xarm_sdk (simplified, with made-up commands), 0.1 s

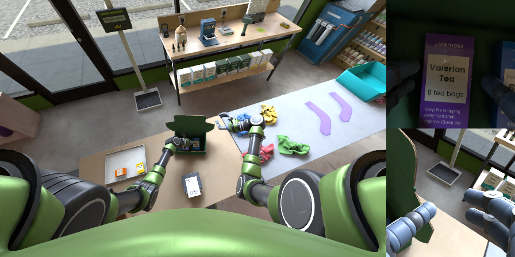R 584 -172 1084, 68 62 -39, 73 -58 35, 29, tips 0 -24 145, 12 22 146, -12 23 146. L 522 58 836, 40 0 -91, -1 -100 -1, 67, tips 0 41 146, 12 -40 147, -12 -46 147. Base. Head 0 60. Camera 101 -1 1805, 49 0 -87, 0 -100 0
right.set_servo_cartesian([583.6, -172.3, 1083.9, 137.7, -58.3, 89.1])
right.set_gripper_position(197)
right.move_thumb(0.0, -23.8, 145.2)
right.move_index(11.5, 22.3, 146.3)
right.move_middle(-11.5, 22.6, 146.4)
left.set_servo_cartesian([522.3, 58.2, 836.3, -179.5, -23.9, -0.8])
left.set_gripper_position(455)
left.move_thumb(0.0, 41.5, 145.5)
left.move_index(11.5, -40.3, 146.9)
left.move_middle(-11.5, -45.9, 147.1)
base.move(0.0, 0.0, 0.0)
head.move(0.1, 60.2)

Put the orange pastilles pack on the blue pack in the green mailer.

right.set_servo_cartesian([583.1, -172.3, 1084.3, 137.7, -58.3, 89.1])
right.set_gripper_position(198)
right.move_thumb(0.0, -24.1, 145.1)
right.move_index(11.5, 22.4, 146.3)
right.move_middle(-11.5, 22.7, 146.4)
left.set_servo_cartesian([518.7, 58.2, 880.9, -179.5, -23.9, 0.3])
left.set_gripper_position(442)
left.move_thumb(0.0, 42.3, 145.5)
left.move_index(11.5, -40.8, 147.1)
left.move_middle(-11.5, -41.3, 147.0)
